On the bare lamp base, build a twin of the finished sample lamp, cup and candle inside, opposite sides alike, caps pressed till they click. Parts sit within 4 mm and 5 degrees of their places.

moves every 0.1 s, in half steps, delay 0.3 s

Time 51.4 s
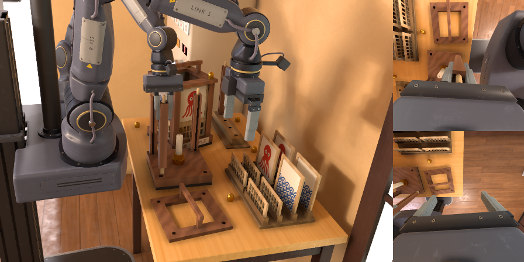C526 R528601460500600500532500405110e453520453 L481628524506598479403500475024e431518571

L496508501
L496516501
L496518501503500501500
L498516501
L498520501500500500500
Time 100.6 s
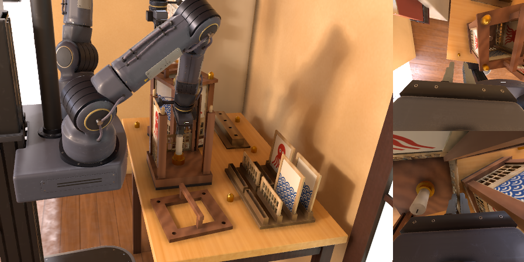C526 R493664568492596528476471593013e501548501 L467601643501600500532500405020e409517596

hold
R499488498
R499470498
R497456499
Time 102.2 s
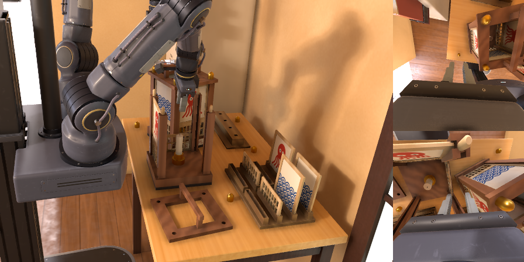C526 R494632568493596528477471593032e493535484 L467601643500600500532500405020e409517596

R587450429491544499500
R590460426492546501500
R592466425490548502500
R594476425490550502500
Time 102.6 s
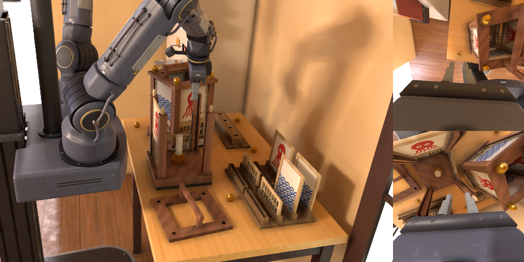C526 R507620558499597525498475597032e487531476 L467601642501600500532500405020e409517596

R595486422490550502500
R593500423491550503500
R595514422491550503500
R590528426491548503500
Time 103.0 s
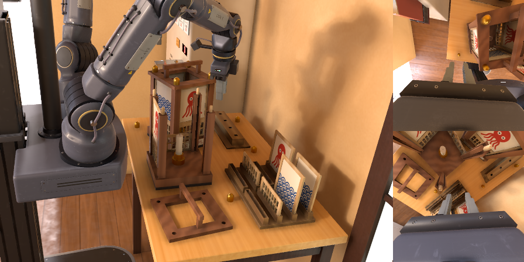C526 R527613541506598517534482592032e484529469 L467601643501600500532500405020e409517596

R587540425493548505500
R581552430493544505500
R579560432493544505500
R576564435495542504500 L497498499
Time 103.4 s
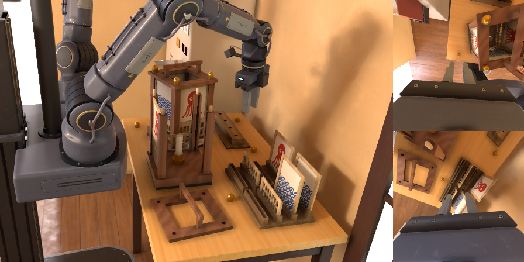C526 R550619522506600508570490571032e491534469 L467601643501600500532500405020e409517596

R576566435496542506500
R571562439496540506500
R563558447498534505500
R546546462499524503500
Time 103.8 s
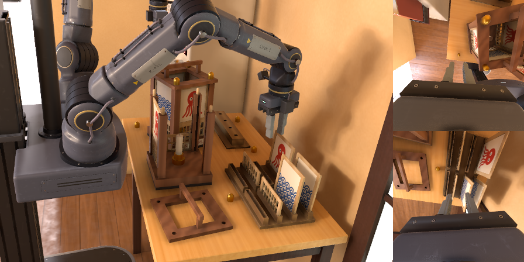C526 R568633507503600502590497544032e502545471 L467601642501600500532500405020e408517596

R522536479498514501500
R508524493499506498500
hold
hold
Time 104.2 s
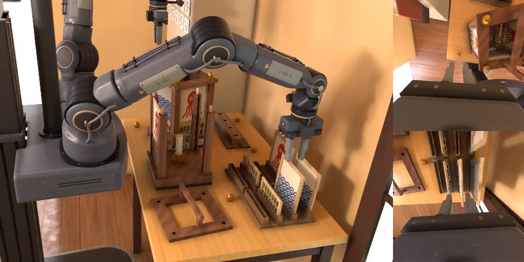C526 R578644499499600500597501526032e510556472 L467601642501600500532500405020e408517596

R498498501500500500500
R498498501
hold
hold
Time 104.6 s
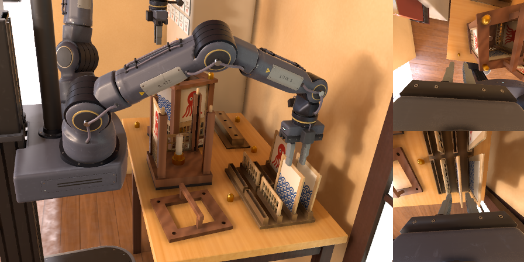C526 R578645498500600500597500525032e510557472 L467601642501600500532500405020e408517596

hold
R496498501
hold
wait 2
R497514499
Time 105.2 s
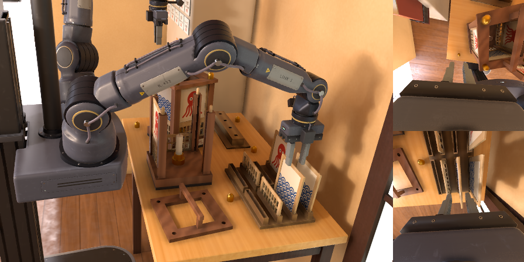C526 R578645499500600500597500525032e510557473 L467601642500600500532500405020e408517596

R497528499
R497534499
R497534499
R497526499
R497518499
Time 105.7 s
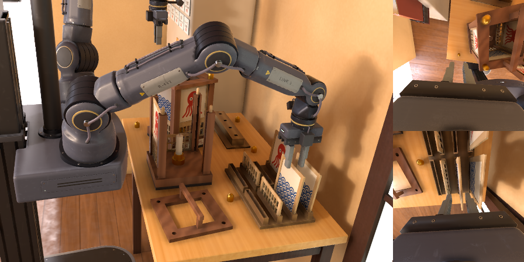C526 R578649499500600500597500525032e512559473 L467601642501600500532500405020e408517596

hold
hold
hold
R498498501500500500468
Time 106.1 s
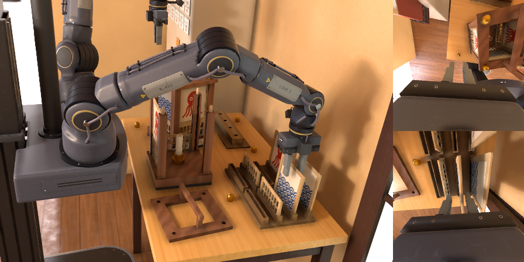C526 R578655499500600500597500525032e513561473 L467601642501600500532500405020e408517596

hold
hold
hold
hold
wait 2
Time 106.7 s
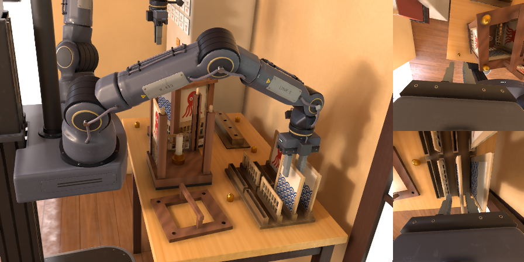C526 R578655499500600500597500525032e513561473 L467601642501600500532500405020e408517596

hold
R499488498
R499468498
R491448510502504499500
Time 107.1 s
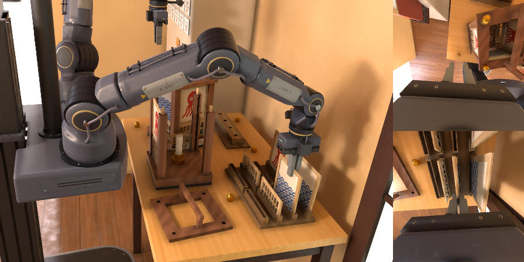C526 R578655499500600500597500525005e513561473 L467601642500600500532500405020e408517596

R480436527500510500500
R468430550500520500500
R451436576500532500500
R442438590500538500500
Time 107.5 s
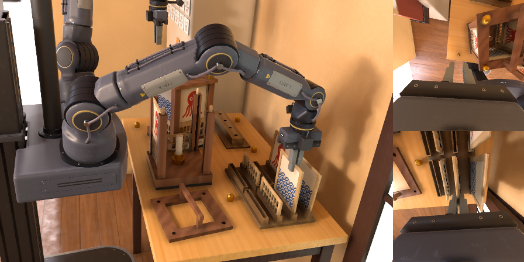C526 R577647500500600500597500523005e510555473 L467601642500600500532500405020e408517596

R440438593500540500500
R444440589500538500500
R440440593501538502500
R437440588501540502500
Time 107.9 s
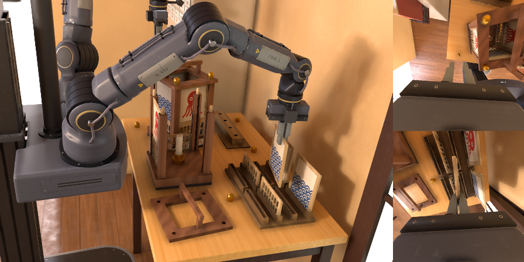C526 R567633517501600500600499499005e502545482 L467601643500600500532500405020e408517596

R434438580500540500500
R424436577500540500500
R420438566500540500500
R412436561501542502500
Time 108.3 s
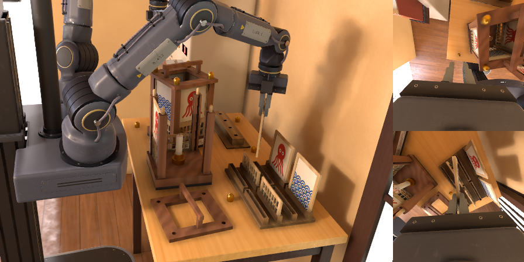C526 R556622535500600500596500473005e496539489 L467601643500600500532500405020e408517596

R407436549501542502500
R401436539500542500500
R398438529500540500500
R396440524501540502500
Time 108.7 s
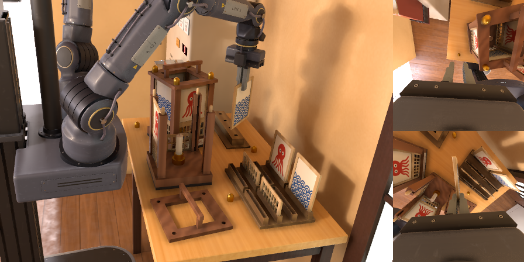C526 R538608551500600500583499444005e486532495 L467601643500600500532500405020e409517596

R397442521501538502500
R392440521500538500500
R392440519500540500500
R397452517501538502500
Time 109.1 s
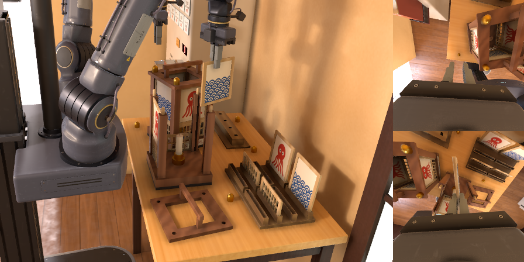C526 R516594559500600500562499421005e473524495 L467601643500600500532500405020e409517596

R409474514501534502500
R438500510500524500500
R468522506
R489524500501502502500
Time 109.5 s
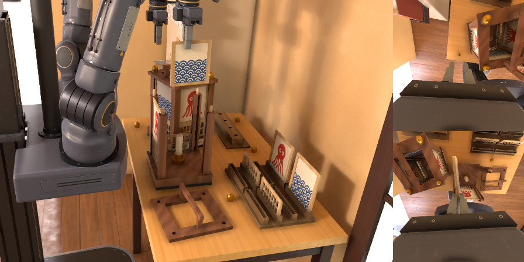C526 R493582564500600500536500407005e462519492 L467601643500600500532500405020e409517596

R497512497
hold
hold
hold
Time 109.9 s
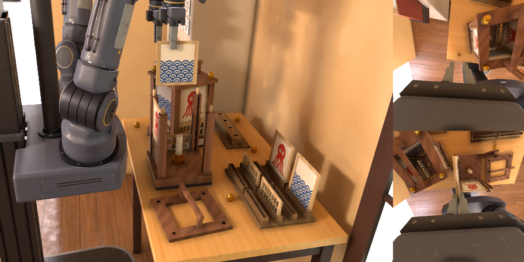C526 R485585566500600500526500403005e459518492 L467601643501600500532500405020e409517596

hold
hold
R500500496
hold
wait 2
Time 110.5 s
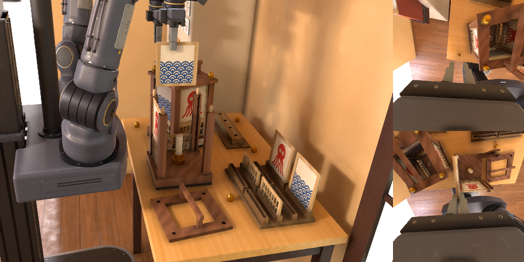C526 R485585566500600500526500403005e459518492 L467601643501600500532500405020e409517596

R499508498500502500500
R499518498
R499526498
R499528498
R499524498
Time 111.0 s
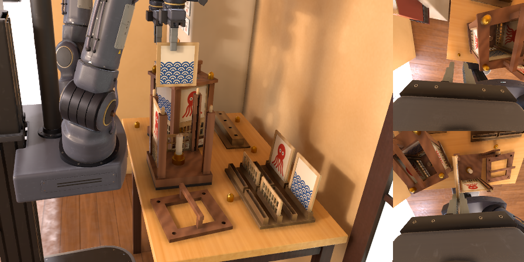C526 R485586566500600500526500403005e459518492 L467601643501600500532500405020e409517596

R499520496
R499516498
R499512498
R499508496
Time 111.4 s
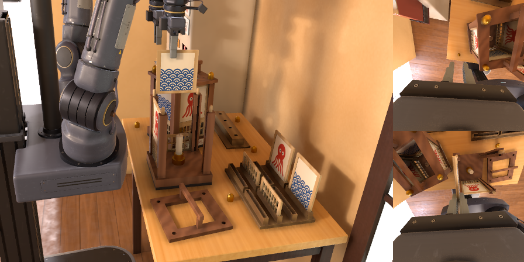C526 R485593566500600500525500403005e460519493 L467601643501600500532500405020e409517596

R499502496
hold
hold
R499516498
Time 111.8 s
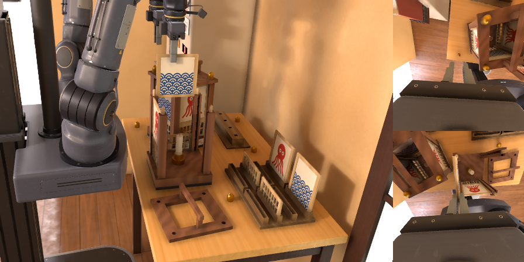C526 R485595566500600500525500403005e460519494 L467601643501600500532500405020e409517596

R499538498
R499556496
R499566496
R499570498501500497500
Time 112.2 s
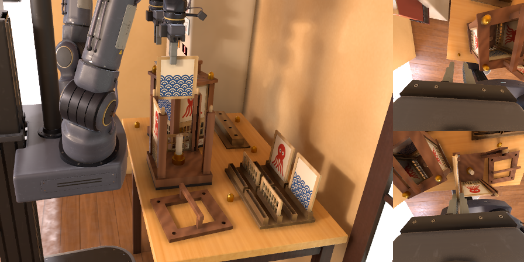C526 R485598566500600500525500403005e460519494 L467601643501600500532500405020e409517596

R499572498
R499570498
R499568496
R499556496
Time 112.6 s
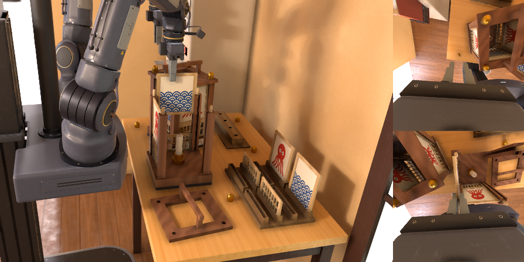C526 R485615566500600500525500403005e463521500 L467601643501600500532500405020e409517596

R497542497
R497530499
R499520498
R499510496
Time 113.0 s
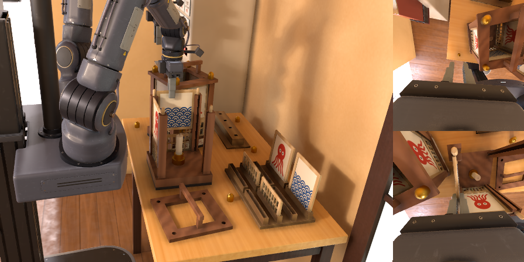C526 R485627566500600500525500403005e465523504 L467601643501600500532500405020e409517596

hold
hold
R499502498500500500519
hold
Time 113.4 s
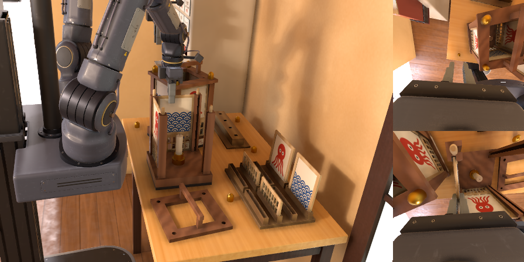C526 R485631566500600500525500403005e466524506 L467601643501600500532500405020e409517596

hold
hold
hold
hold
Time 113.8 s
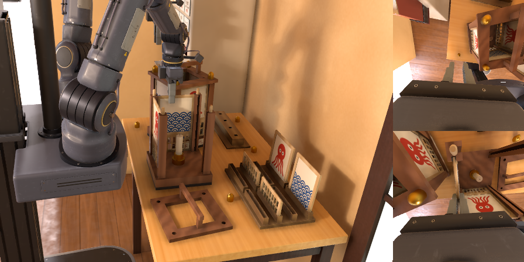C526 R485631566500600500525500403005e466525507 L467601643501600500532500405020e409517596

R497498497
hold
R499488498
R499470498
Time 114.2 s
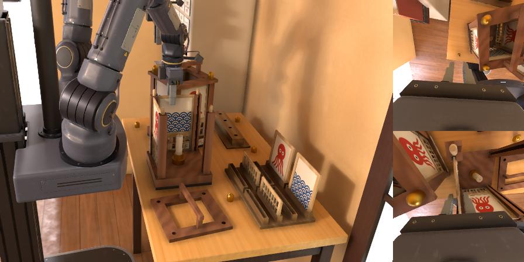C526 R485631566500600500525500403024e466525507 L467601643501600500532500405020e409517596

R499454498
R500444496
R523456487500486500500
R560482471500462500500
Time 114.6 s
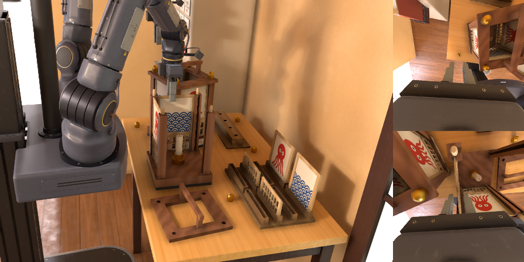C526 R485627566500600500525500403024e465524505 L467601643501600500532500405020e409517596

R587514459500444500500
R598538455500438500500
R598552455500438500500
R597554456500438500500
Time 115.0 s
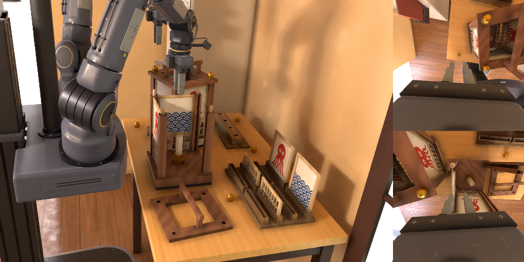C526 R494620562500600500543500410024e467523499 L467601643501600500532500405020e409517596

R597554456499438498500
R598556455499436498500
R597554457502436499500
R598554455502436499500
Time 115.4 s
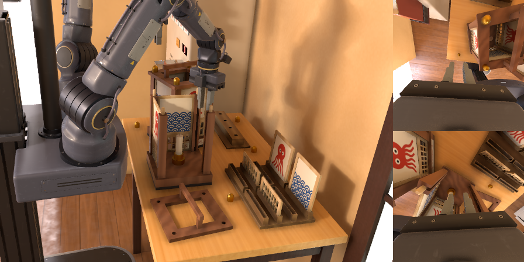C526 R519633551500600500584500445024e485531495 L467601643501600500532500405020e409517596

R597554456499438498500
R597554456499438498500
R584560462502444499500
R565568469502456499500
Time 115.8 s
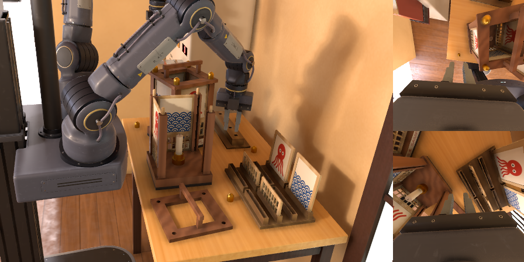C526 R538644542500600500599500485024e496540492 L467601643501600500532500405020e409517596

R540564481499472498500
R517546494
R504526499501496497500
R499510498
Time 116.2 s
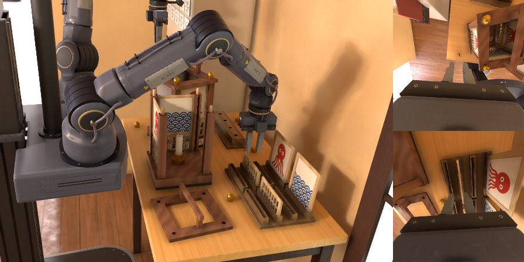C526 R555658535499600500598501522024e508554488 L467601642501600500532500405020e408517596

R497502499
hold
hold
hold
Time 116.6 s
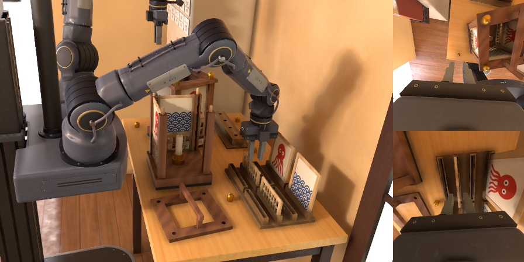C526 R556664534500600500597500525024e511559489 L467601642501600500532500405020e408517596

hold
R498498501
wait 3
R497510499
R497522499498502501500
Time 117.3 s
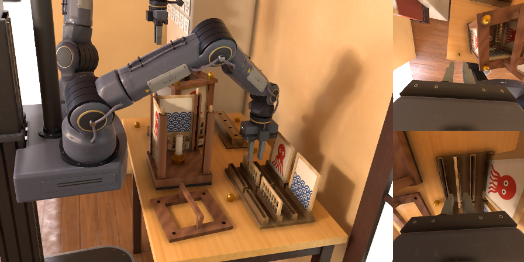C526 R556664534500600500597500525024e511559489 L467601643501600500532500405020e408517596

R499528498
R500524500500500500500
R497520499
R499514498
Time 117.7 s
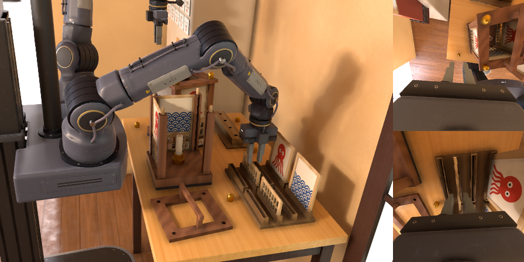C526 R556668535500600499597500524024e512561490 L467601643501600500532500405020e408517596

hold
hold
R497498499
hold
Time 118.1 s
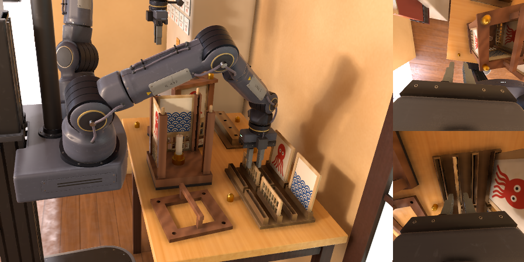C526 R556671535500600500597500525024e513564491 L467601643501600500532500405020e408517596

R497498499500500500476
hold
hold
R499500498
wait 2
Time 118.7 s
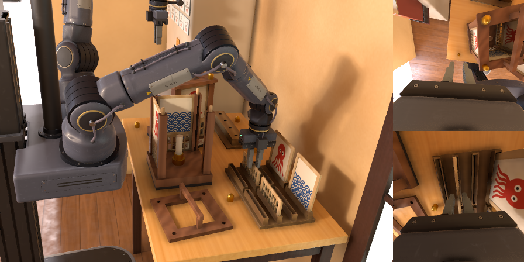C526 R556671535500600500597500525006e513563491 L467601643501600500532500405020e408517596

R499496498
R499480498
R497460499
R496436500
R494418500
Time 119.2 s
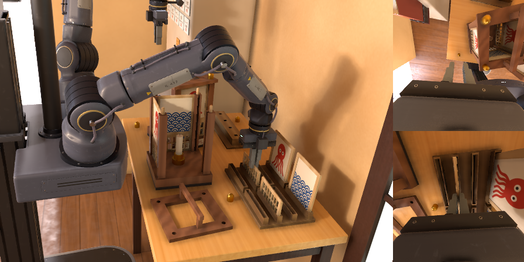C526 R556671534500600499597500525005e513563491 L467601643500600500532500405020e408517596

R487400505
R477394506
R465390509
R455392512
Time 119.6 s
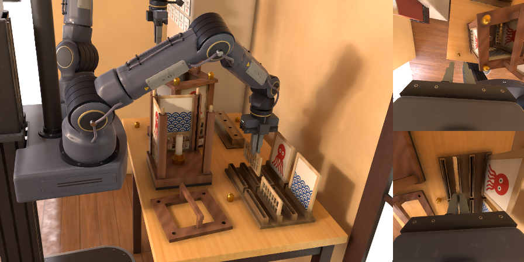C526 R555653535500600500597500525005e508553488 L467601643500600500532500405020e408517596

R444400516
R437404519
R431408521
R427414523501498502500
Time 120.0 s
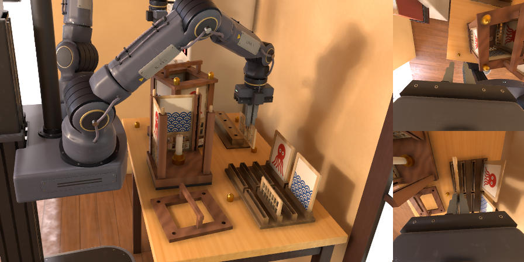C526 R546629538500600500597500525005e497539484 L467601643500600500532500405020e409517596

R420420525
R415426525
R421440523500500500500
R431456521
